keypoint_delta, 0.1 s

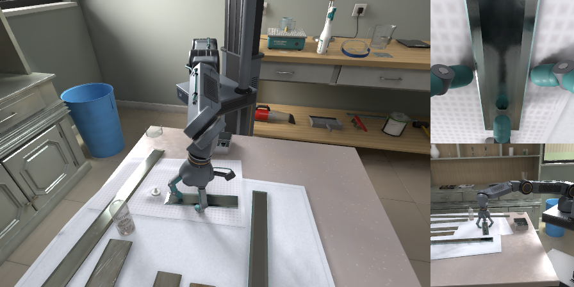R -69 531 452, -17 98 1, -55 -9 -83, 59, tips 0 -38 139, 32 18 139, -32 19 139. Camera 546, 0 59 81, 100 0 0

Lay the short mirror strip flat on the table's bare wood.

R500503500497499496502499504t500502499i499500497m502499497
